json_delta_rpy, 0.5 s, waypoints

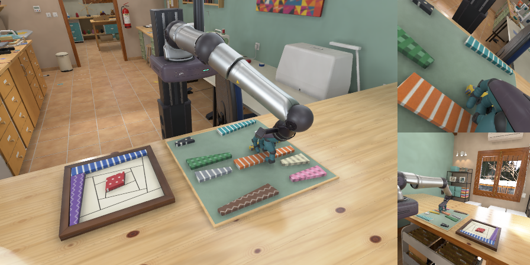R 587 109 13, 0 0 -100, -100 4 0, 26, tips 16 19 107, 16 75 107, 6 44 74, -10 40 66, -21 39 60. Base. Camera 1135 -361 536, -79 33 -51, 40 92 -3

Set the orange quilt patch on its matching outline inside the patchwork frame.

{"arm": {"position": {"x": 0.0, "y": 0.1, "z": 0.2}, "grip": 0.21, "thumb": {"thumb_x": 0.0, "thumb_y": 2.7, "thumb_z": -0.5}, "index": {"index_x": 0.3, "index_y": -7.1, "index_z": -0.4}, "middle": {"middle_x": 0.0, "middle_y": -0.1, "middle_z": -0.8}, "ring": {"ring_x": -0.1, "ring_y": 0.1, "ring_z": -0.5}, "little": {"little_x": 0.2, "little_y": 0.0, "little_z": -1.0}}, "base": {"forward": -0.1, "left": -0.1, "turn_left": 0.0}}
